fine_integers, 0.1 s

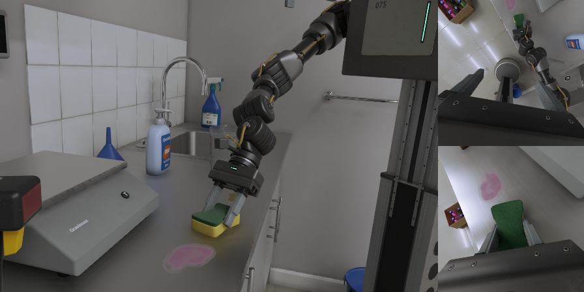R 702 43 931, 60 26 -75, 39 -92 0, 47. L 523 59 1389, 0 0 -100, 0 -100 0, 110. Camera 1066 639 1244, -50 -84 -22, -86 50 6
70164,4319,93053,-27595,-5634,-10338,4744,52283,5932,138851,-31411,-2,-16,11000

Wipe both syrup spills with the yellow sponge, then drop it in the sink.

71804,4628,92950,-27625,-5623,-10330,4512,52432,5949,138785,-31414,-4,-2,11000
